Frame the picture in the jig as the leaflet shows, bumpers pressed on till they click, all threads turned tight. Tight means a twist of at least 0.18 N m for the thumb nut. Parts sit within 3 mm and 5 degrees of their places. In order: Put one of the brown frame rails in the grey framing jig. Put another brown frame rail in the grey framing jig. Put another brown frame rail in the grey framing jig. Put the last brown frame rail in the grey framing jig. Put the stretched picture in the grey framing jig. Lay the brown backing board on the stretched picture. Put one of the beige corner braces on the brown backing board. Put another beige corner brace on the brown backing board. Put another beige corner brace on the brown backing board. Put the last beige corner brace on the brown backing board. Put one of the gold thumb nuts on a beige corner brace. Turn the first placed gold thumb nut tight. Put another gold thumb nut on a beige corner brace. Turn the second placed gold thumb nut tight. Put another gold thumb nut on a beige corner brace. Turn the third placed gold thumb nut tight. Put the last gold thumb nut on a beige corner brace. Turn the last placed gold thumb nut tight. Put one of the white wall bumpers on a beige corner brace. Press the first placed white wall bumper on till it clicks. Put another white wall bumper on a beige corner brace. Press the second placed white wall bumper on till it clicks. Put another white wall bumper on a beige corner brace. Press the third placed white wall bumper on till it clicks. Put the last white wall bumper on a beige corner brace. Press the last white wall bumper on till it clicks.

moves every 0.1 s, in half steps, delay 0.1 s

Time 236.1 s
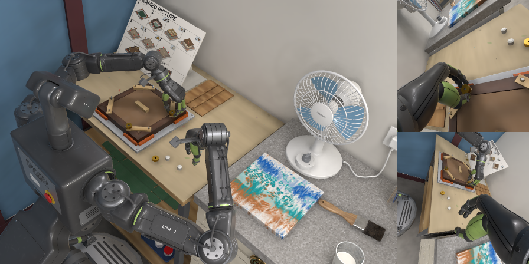C544 R520747476500600499473501596031t515524624i523570625m506570625r490541566l479539559e536738390 L502781564499600500414499551017t515471624i524438626m506439624r491460558l479460553e408745581

L497498500498598499500t500493498i499506498m500503499l500500499
L497498500500580500500t500498500i500501500m500501500r500500501l500500501
L497498500501556498500t500502500i500498500m500498500
L497498500501528498500t500504500i500497500m500496500
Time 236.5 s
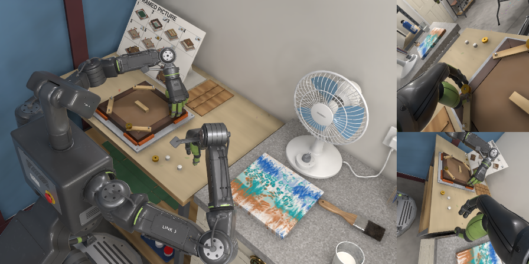C544 R520748476500600499473501596031t515524624i523570625m506570625r490541566l479539559e536737390 L502781564499600499465501594020t516472624i525436626m506439625r491459558l478460553e426747574

Lt500504500i500497500m500496500
Lt500502500i500498500
Lt500499500i500497500m500497500
Lt500499500r500500503l500500502
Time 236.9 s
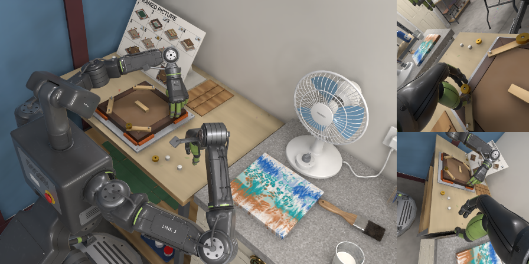C544 R520747476500600499472501596031t515524624i523570625m506570625r490541566l479539559e536737390 L502781564499600499468501595026t515475624i525433626m506435625r491459559l478460553e427747573

Li499498499m500498500r499500504l500500503
Ll500500503
L498498499i499500500m500499501r500500502
Lt500501500r500500502l500500502
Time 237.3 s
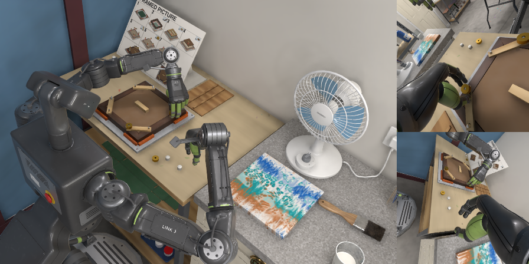C544 R520747476500600499472501596031t515524624i523570625m506570625r490541566l479539559e536737390 L502781564499600499468500595027t515474624i524431625m506433625r490459562l478460556e427746573

Lr500500502
Lr500500502
Lr500500502
L497496500500484500500l500501501
L496496499500462500500e460498522
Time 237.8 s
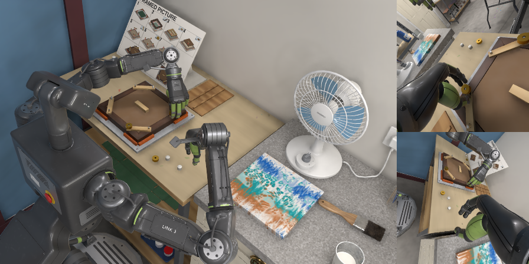C544 R520748476500600499472501596031t515524624i523570625m506570625r490541566l479539559e536737390 L503781564499600499464500593028t515475624i523432626m506432626r490460566l478460558e426747574

L494498501500434500500l501501501
L494498501501410498500
L496498499501402498500
L498496499498404499500
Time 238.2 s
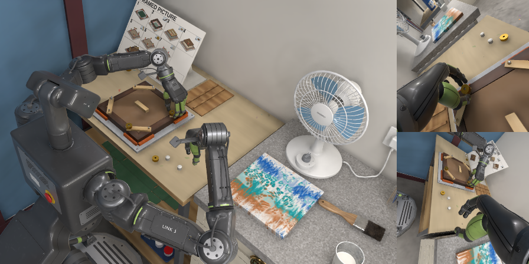C544 R520747476500600499472501596031t515524624i523570625m506570625r490541566l479539559e536737390 L502781564499600500418499557028t515475624i523432626m506432626r490460566l479461559e411746580

L498496499498408499500
L498498499498410499500e469466506
L498498499500410500500e492470501
L497496500500408500500
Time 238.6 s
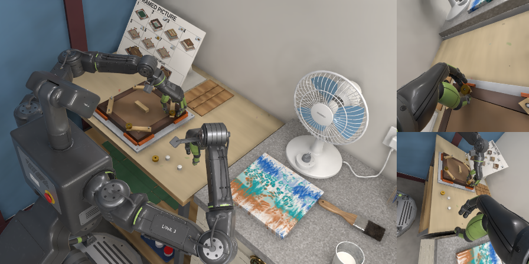C544 R520748476500600499472501596031t515524624i523570625m506570625r490541566l479539559e536737390 L502781564499600499400499501028t515475624i523432626m506432626r490460566l479461559e404742582

L498498499500404500500
L498498499501400498500
L498498499500396500500
L500496500500392500500
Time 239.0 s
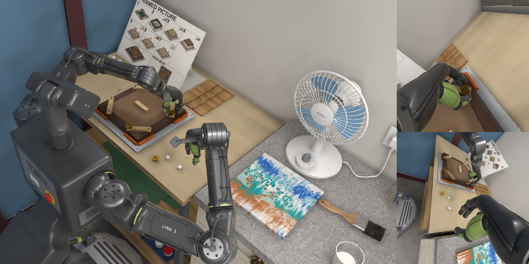C544 R520747476500600499472501596031t515524624i523570625m506570625r490541566l479539559e536738390 L502781564500600499431500427028t515475624i523432626m506432626r490460566l479461559e414737579

L497498500502394501500t500498501i500504500m500504500e587486462
L496498499502412501500t500496501i500506500m500506500e575474460
L497498498500434503500t500496500i500506500m500506500e553466465
L496498499499478502500i500506500m500506500e519464482
